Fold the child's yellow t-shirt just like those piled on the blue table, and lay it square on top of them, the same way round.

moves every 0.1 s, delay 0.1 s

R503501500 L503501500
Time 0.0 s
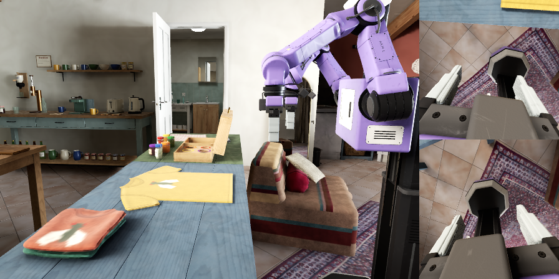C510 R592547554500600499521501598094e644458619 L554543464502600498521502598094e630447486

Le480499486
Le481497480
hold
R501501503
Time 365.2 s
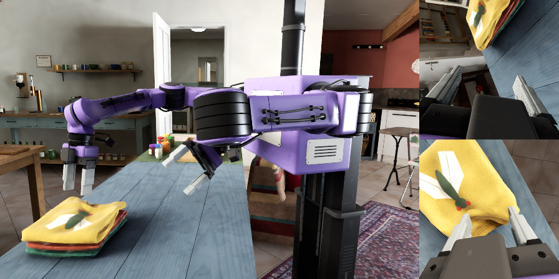C510 R410577432491599485413500549067e468511504 L481563423429556457549583526094e509516365

R500528500500501500500e500517496
R500529500
R500528500
R500526500
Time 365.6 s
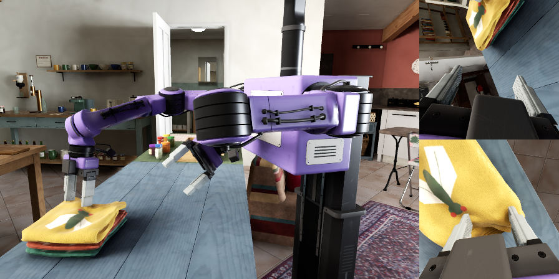C510 R410585432491599485414500551067e468515503 L481563423429556457549583526094e509516365

R500518500
hold
hold
R500507500
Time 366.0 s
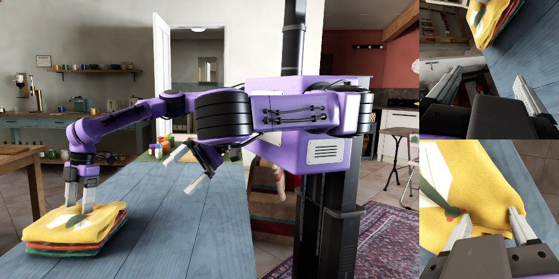C510 R410589432491598485414500551066e469518502 L481563423429556457549583526094e509516365

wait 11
R500502500
R500498500
R500492500
R500487499 L499500500
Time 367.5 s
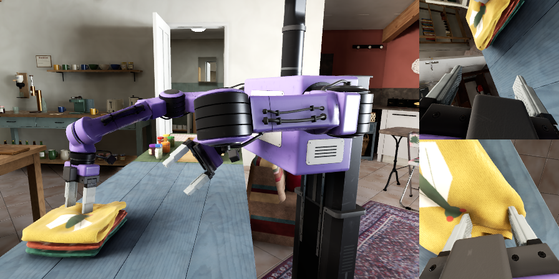C510 R410589432491598485414500551066e469518503 L481563423429556457549583526094e509516365

R500482499
R500480498
R500481497
R500483494
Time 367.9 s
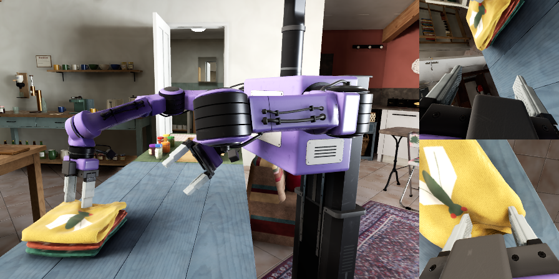C510 R410584432491599485414500551067e469515503 L481563423429556457549583526094e509516365

R500485487
R500487480
R501491474
R500497472
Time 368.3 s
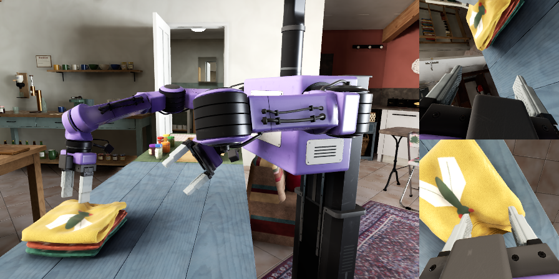C510 R410580428491599485414500551067e469513500 L481563423429556457549583526094e509516365

R500504473
R500509476
R500513483
R500516491
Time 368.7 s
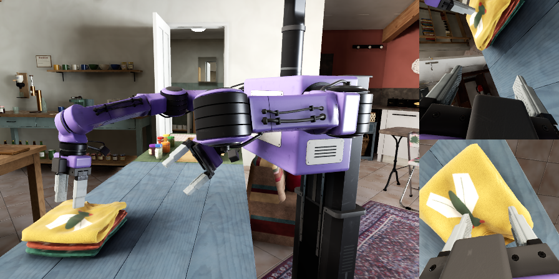C510 R410580420492599486414500551067e472515490 L481563423429556457549583526094e509516365

R500517496
R500518499
R500517500
R500514500
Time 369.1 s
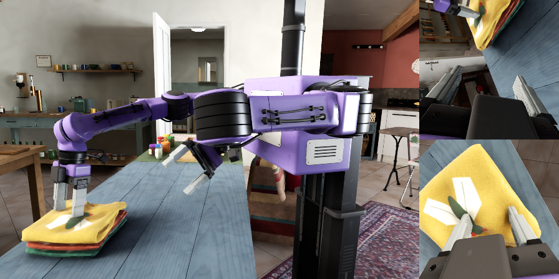C510 R410586418491599485414500551067e474518485 L481563423429556457549583526094e509516365

R500510500
hold
hold
hold
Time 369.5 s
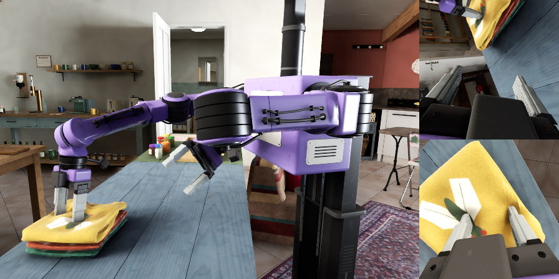C510 R410588418491599485414500551066e474520485 L481563423429556457549583526094e509516365

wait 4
R500493500e499499503
R500484500e498495506
R500473501
R500465502
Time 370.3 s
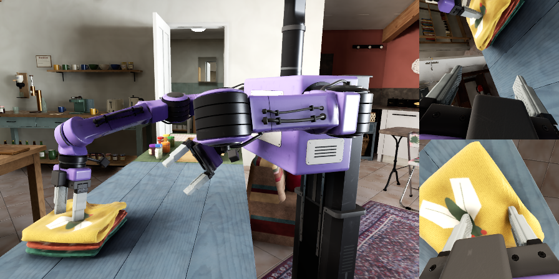C510 R410587418491599485414500551067e474520485 L481563423429556457549583526094e509516365

R501461504500497500500
R502461506501494500500
R503460509501491500500
R505459512502489500500
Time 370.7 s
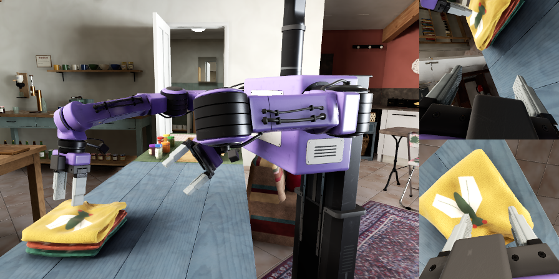C510 R410576419491599485413499549067e472514489 L481563423429556457549583526094e509516365

R507458516502488500500
R509458520502487500500e494480527
R511460525502486500500
R512462529502486500500
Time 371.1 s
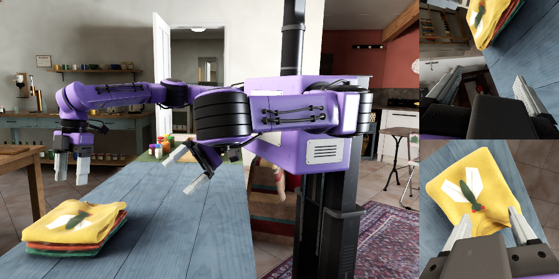C510 R412564423492599486408498538067e471507495 L481563423429556457549583526094e509516365

R514465533502486500500
R515469535502487500500
R517474536502487500500
R517479536502488500500
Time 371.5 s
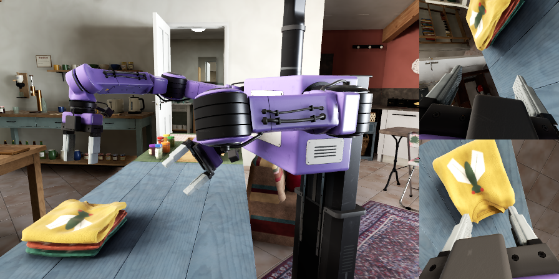C510 R416553433494599487403497524067e469501507 L481563423429556457549583526094e509516365

R517484535502489500500e502493538
R515488533502490500500e503497536
R514492530502492499500
R511494525502493499500
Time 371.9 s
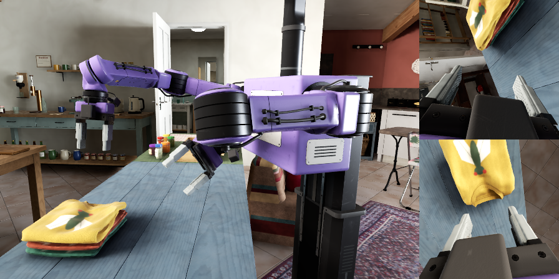C510 R421547443495599488401496512067e470498520 L481563423429556457549583526094e509516365

R508497518
hold
hold
hold
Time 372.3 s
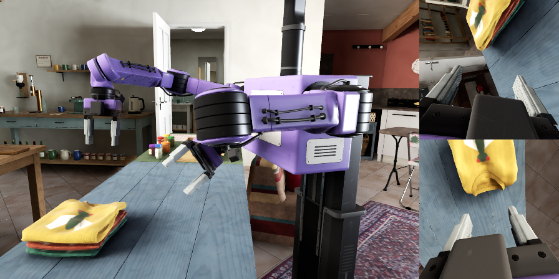C510 R423545450496599489400496506067e471498526 L481563423429556457549583526094e509516365

R500500500500500500500
hold
R501500501500500500527
R504498503
R509496507
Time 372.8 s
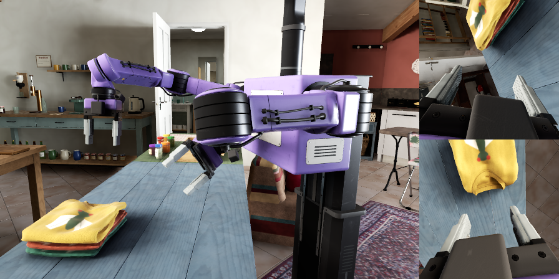C510 R424545450496599489400497506088e471498527 L481563423429556457549583526094e509515365

R513493511
R517491514
R520489516
R522488517
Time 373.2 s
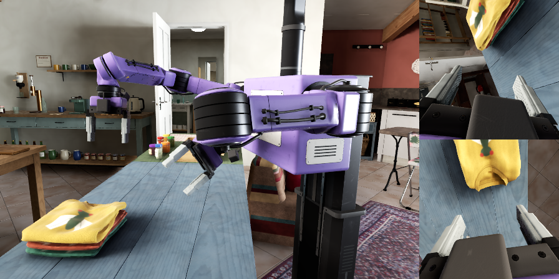C510 R427543453496599489400496506094e472496530 L481563423429556457549583526094e509516365

R522488517e509497524
R521488517500500500500
R519490515
R516491513
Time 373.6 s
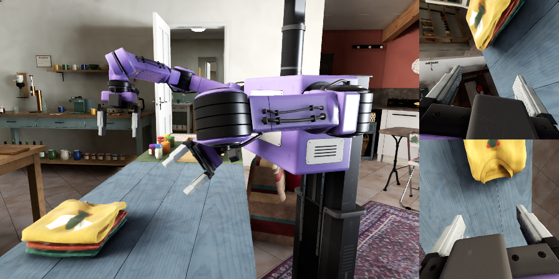C510 R434540458495599489400496506094e475495538 L481563423429556457549583526094e509516365

R511494509
hold
hold
hold
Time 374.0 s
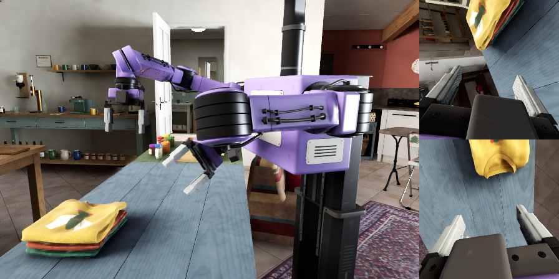C510 R437538461495599489400496506094e477494542 L481563423429556457549583526094e509516365

hold
hold
hold
hold
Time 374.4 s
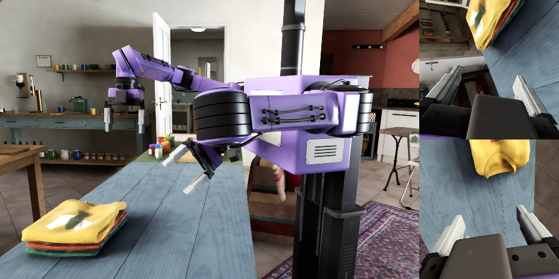C510 R437538461496599489400496506094e477494542 L481563423429556457549583526094e509516365

hold
hold
hold
hold
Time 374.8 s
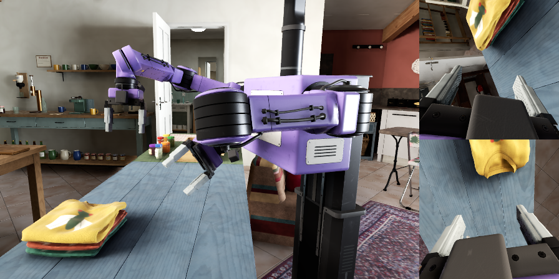C510 R437538461496599489400496506094e477494542 L481563423429556457549583526094e509516365

done
